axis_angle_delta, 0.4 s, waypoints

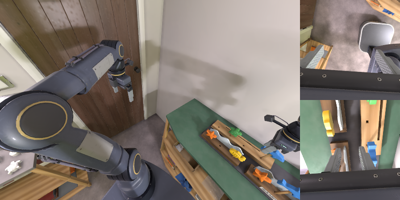R 531 -286 179, 0 0 -100, 96 -29 0, 38. L 270 411 334, 0 0 -100, 0 -100 0, 110. Base. Camera 37 50 687, 57 44 -70, 61 -79 0

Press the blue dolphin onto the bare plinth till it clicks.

right position: 4.2 -6.2 0.3; rotation: -0.04 0.91 -0.40 0.5
left position: 0.0 0.0 0.0
base: 0.0 0.0 0.0
